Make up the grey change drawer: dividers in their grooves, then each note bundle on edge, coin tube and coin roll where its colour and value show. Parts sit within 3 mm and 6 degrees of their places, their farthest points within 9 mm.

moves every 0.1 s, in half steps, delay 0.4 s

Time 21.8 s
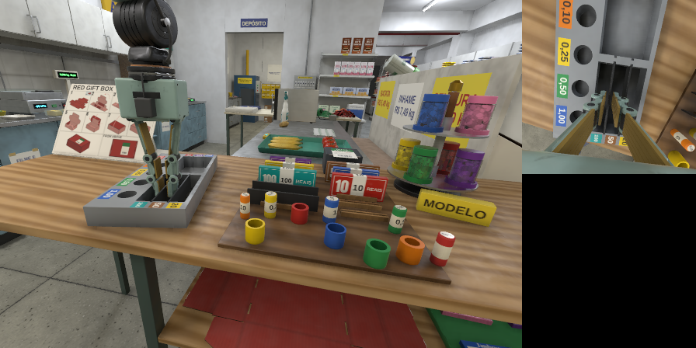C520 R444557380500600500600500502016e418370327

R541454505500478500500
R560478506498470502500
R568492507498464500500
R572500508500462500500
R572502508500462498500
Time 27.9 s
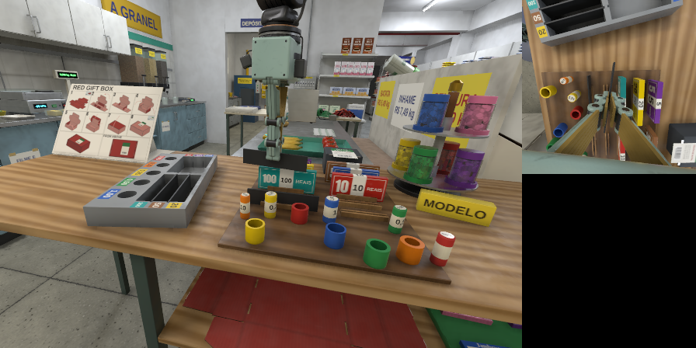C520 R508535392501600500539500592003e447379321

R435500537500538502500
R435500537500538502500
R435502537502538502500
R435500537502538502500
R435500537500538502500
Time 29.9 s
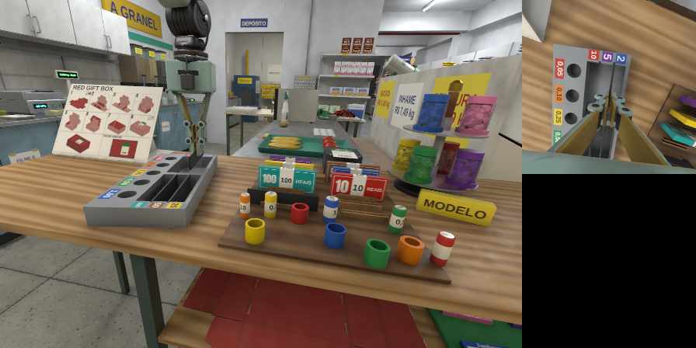C520 R452545425500600500600500501003e418383342

R502512500
R500512500
R498510500
R500510500
hold
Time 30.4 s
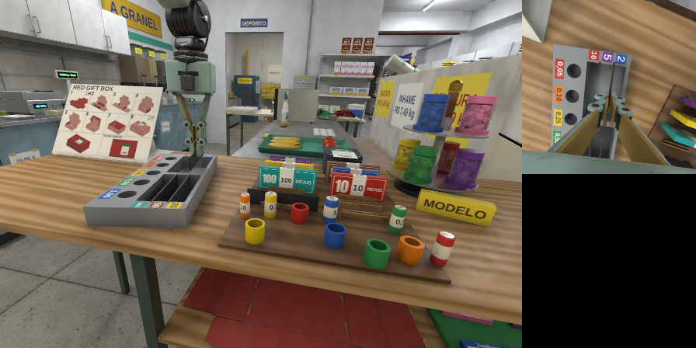C520 R452545425500600500600500502003e419383342

R500504500
hold
hold
R500514500
R500526500
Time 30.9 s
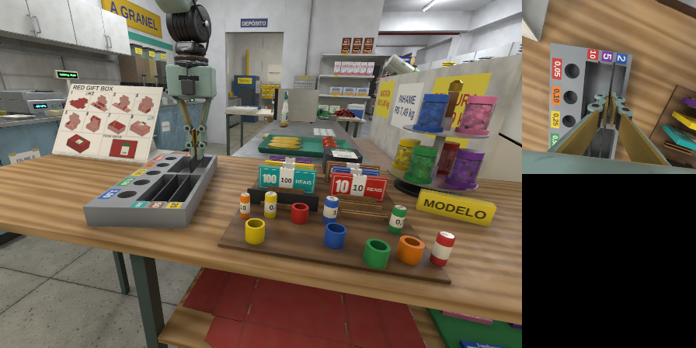C520 R452548425500600500600500502003e419384343

R500536500
R500536500
R500534500
R500530500
hold
R500508500
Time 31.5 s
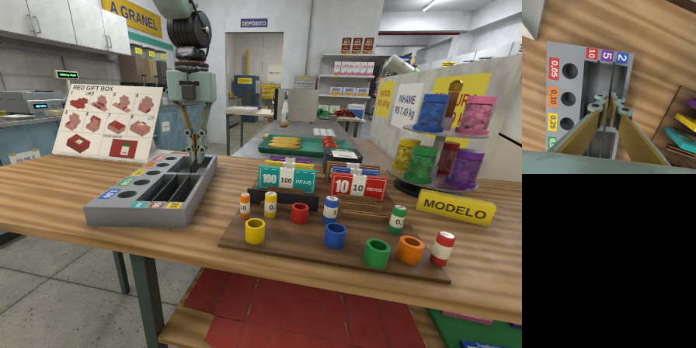C520 R452552425500600500600500502003e420386345

hold
hold
R500506500500500500510
hold
hold
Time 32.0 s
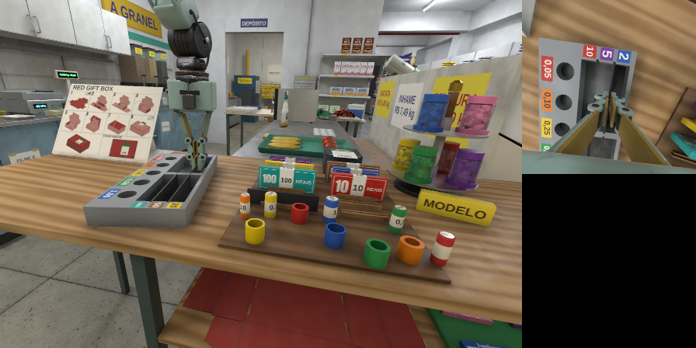C520 R452556425500600500600500502003e421389347

hold
hold
hold
hold
hold
R500486500
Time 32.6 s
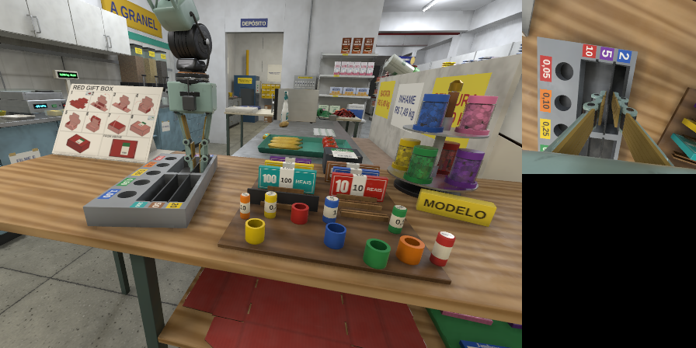C520 R452557425500600500600500501016e421389348

R500470500
R502446498
R505434495500496500500
R520436484500488500500
R536452472498478500500
R550476461498470500500
R557492454498466500500
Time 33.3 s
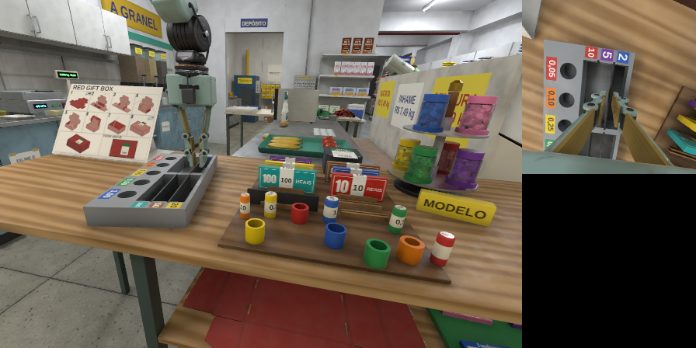C520 R452551425500600501600500502016e420386345

R561500451498462500500
R563500451498462500500
R563500451500462498500
R563500451500462498500
R560500449498462498500
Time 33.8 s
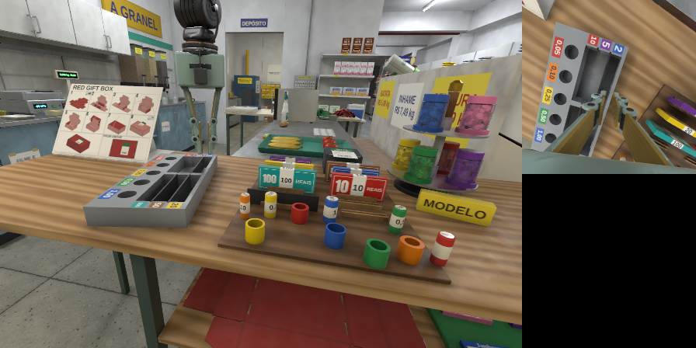C520 R462541417500600501597500522016e423379336

R563500451498462498500
R561500451498462498500
R561500451500464498500
R561500451500464498500
R561500451498462498500
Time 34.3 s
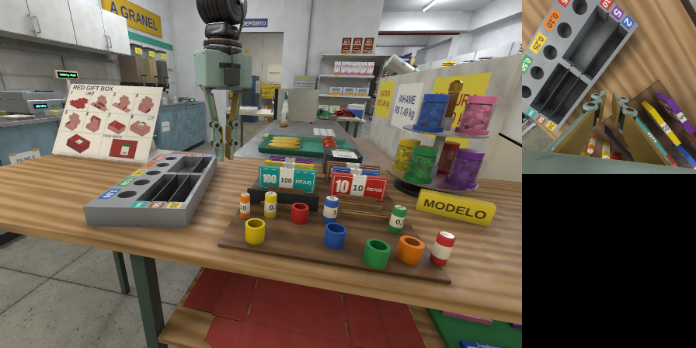C520 R478541404499600501584500555016e432377329

R563500451498462498500
R561500451498462498500
R560500449500462498500
R559502451500464498500
R555502456498468498500
